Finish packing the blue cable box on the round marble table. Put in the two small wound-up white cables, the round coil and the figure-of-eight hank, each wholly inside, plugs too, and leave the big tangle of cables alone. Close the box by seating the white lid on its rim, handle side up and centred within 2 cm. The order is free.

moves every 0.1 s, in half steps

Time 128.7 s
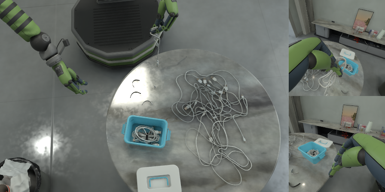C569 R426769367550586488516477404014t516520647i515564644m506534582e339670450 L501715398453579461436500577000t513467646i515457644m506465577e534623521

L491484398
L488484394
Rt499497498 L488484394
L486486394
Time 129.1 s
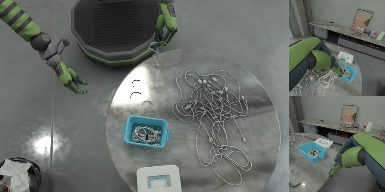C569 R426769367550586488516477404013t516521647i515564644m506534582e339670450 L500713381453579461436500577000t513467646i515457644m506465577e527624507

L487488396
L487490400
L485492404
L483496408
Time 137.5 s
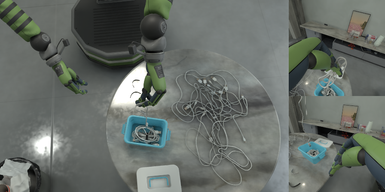C569 R426769367550586488516477404011t517523647i515564644m506534582e339670451 L488714328453579461436500577000t513467646i515457644m506465577e519650462

hold
hold
hold
hold
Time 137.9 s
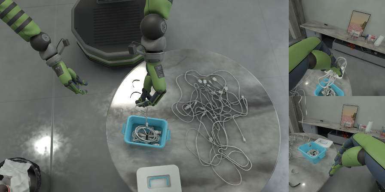C569 R426769367550586488516477404011t517523647i515564644m506534582e339670451 L488714328453579461436500577000t513467646i515457644m506465577e519650462

hold
hold
hold
hold
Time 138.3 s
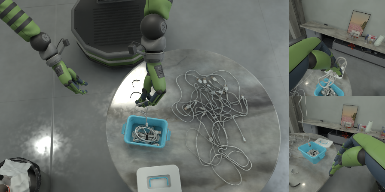C569 R426769367550586488516477404011t517523647i515564644m506534582e339670451 L488714328453579461436500577000t513467646i515457644m506465577e519650462

hold
hold
hold
hold
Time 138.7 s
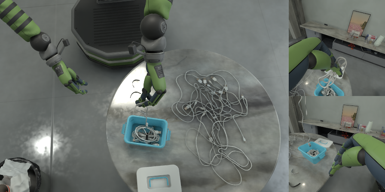C569 R426769367550586488516477404011t517523647i515564644m506534582e339670451 L488714328453579461436500577000t513467646i515457644m506465577e519650462

hold
hold
hold
hold
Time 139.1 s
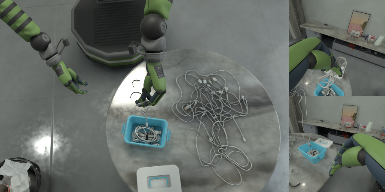C569 R426769367550586488516477404011t517523647i515564644m506534582e339670451 L488714328453579461436500577000t513467646i515457644m506465577e519650462

hold
hold
hold
hold
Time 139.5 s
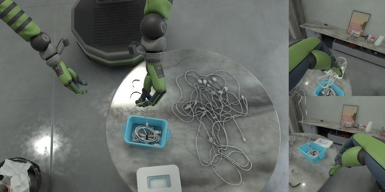C569 R426769367550586488516477404011t517523647i515564644m506534582e339670451 L488714328453579461436500577000t513467646i515457644m506465577e519650462

hold
hold
hold
hold
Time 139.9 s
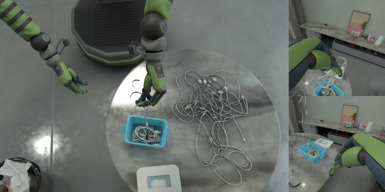C569 R426769367550586488516477404011t517523647i515564644m506534582e339670451 L488714328453579461436500577000t513467646i515457644m506465577e519650462

hold
hold
hold
hold
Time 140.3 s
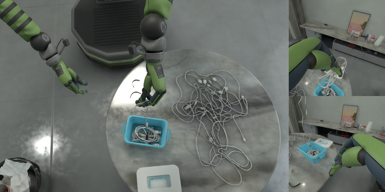C569 R426769367550586488516477404011t517523647i515564644m506534582e339670451 L488714328453579461436500577000t513467646i515457644m506465577e519650462

hold
hold
L506514500500502500500
L512532496500506500500
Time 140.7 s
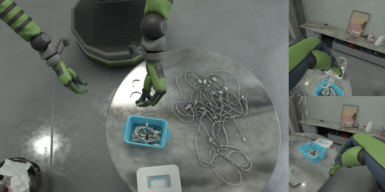C569 R426769367550586488516477404011t517523647i515564644m506534582e339670451 L489715328452579461437500577000t513467646i515457644m506465577e520650462

L518548494500508500500
L522554494500508500500
L520552494500508500500
L520554494500508500500
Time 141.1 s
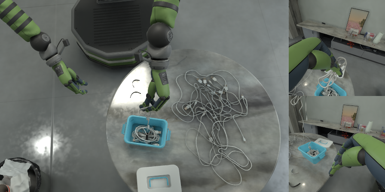C569 R426769367550586488516477404011t517523647i515564644m506534582e339670451 L491723326451579463440500580000t513467646i515457644m506465577e523654459

L516558494500508500500
L510560494500510500500
L498562496500514498500
L486566496502516496500e510542472
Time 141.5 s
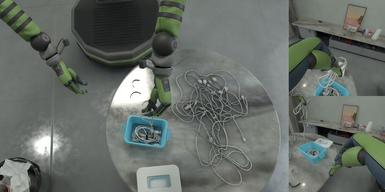C569 R426769367550586488516477404011t517523647i515564644m506534582e339669451 L492733325449579467445500584000t513467646i515457644m506465577e526660456

L474564496502518494500
L466564498502520494500
L462564499502520494500
L460564499504520494500
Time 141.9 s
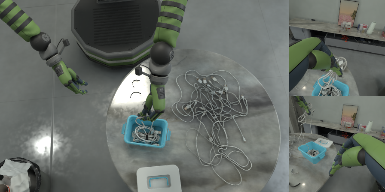C569 R426769367550586488516477404011t517523647i515564644m506534582e339669450 L487744325449582473454501589000t513467646i515457644m506465577e527666452

L458564499504520494500
L462564499504520494500
L470566500502520492500
L478566500502522490500
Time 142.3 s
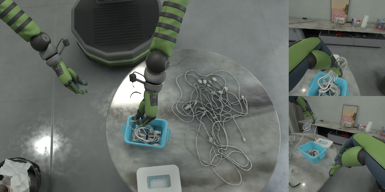C569 R426769367550586488516477404011t517523647i515564644m506534582e339669450 L482755325450584481464500593000t513467646i515457644m506465577e528675447

L490568500502520490500
L500566500502520490500
L510564502502518490500e514560482
L516560504502518488500
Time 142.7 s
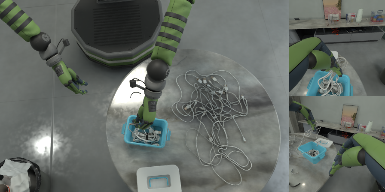C569 R426769367550586488516477404011t517523647i515564644m506534582e339669451 L482766325453587487475501597000t513467646i515457644m506465577e531685444

L520558504502518488500
L522558504502518488500
L522560504504518488500
L522558504504518488500
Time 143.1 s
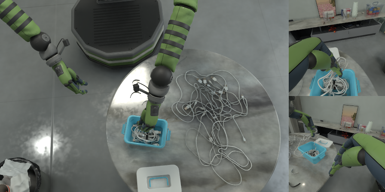C569 R426769367550586488516477404011t517523647i515564644m506534582e339669451 L485776326458591493485501599000t513467646i515457644m506465577e533693442

L520552504502516490500
L518546504502514490500
L514532504
hold
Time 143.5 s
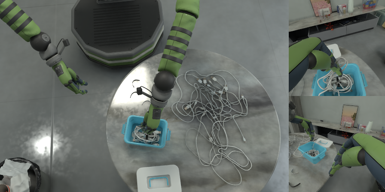C569 R426769367550586488516477404011t517523647i515564644m506534582e339669451 L488783326462593497492500600000t513467646i515457644m506465577e535701441

hold
hold
hold
hold
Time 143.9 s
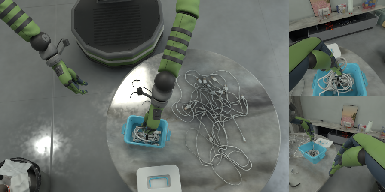C569 R426769367550586488516477404011t517523647i515564644m506534582e339669451 L488784326463593497492500600000t513467646i515457644m506465577e535702441

hold
hold
hold
hold
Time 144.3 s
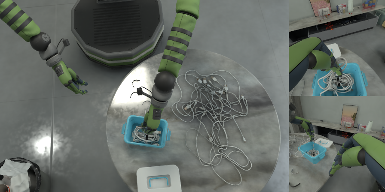C569 R426769367550586488516477404011t517523647i515564644m506534582e339669451 L488784326463593497492500600000t513467646i515457644m506465577e535702441

hold
hold
hold
hold
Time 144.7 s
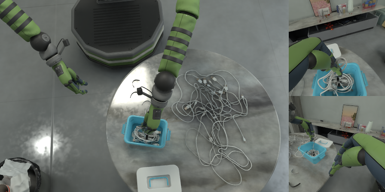C569 R426769367550586488516477404011t517523647i515564644m506534582e339669451 L488783326463593497492500600000t513467646i515457644m506465577e535702441

hold
hold
hold
hold
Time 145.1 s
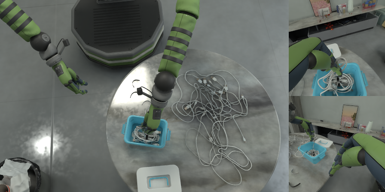C569 R426769367550586488516477404011t517523647i515564644m506534582e339669451 L488783326463593497492500600000t513467646i515457644m506465577e535702441

hold
hold
hold
hold
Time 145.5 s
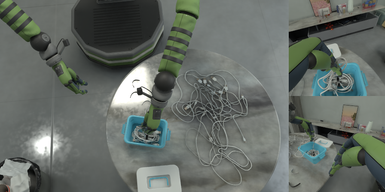C569 R426769367550586488516477404011t517523647i515564644m506534582e339669451 L488783326463593497492500600000t513467646i515457644m506465577e535702441

hold
hold
hold
hold
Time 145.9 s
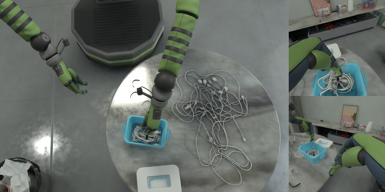C569 R426769367550586488516477404011t517523647i515564644m506534582e339669451 L488783326463593497492500600000t513467646i515457644m506465577e535702441

hold
hold
hold
hold
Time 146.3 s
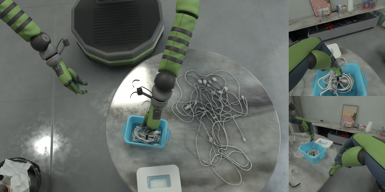C569 R426769367550586488516477404011t517523647i515564644m506534582e339669451 L488783326463593497492500600000t513467646i515457644m506465577e535702441

hold
hold
hold
hold
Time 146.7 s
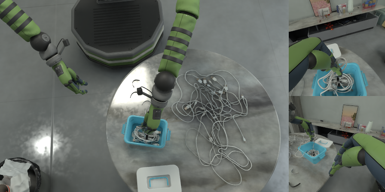C569 R426769367550586488516477404011t517523647i515564644m506534582e339669451 L488783326463593497492500600000t513467646i515457644m506465577e535702441

hold
hold
hold
hold
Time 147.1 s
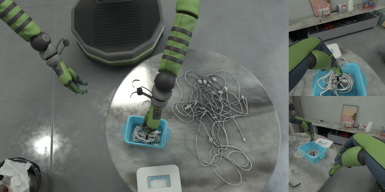C569 R426769367550586488516477404011t517523647i515564644m506534582e339669451 L488783326463593497492500600000t513467646i515457644m506465577e535702441

hold
hold
hold
hold
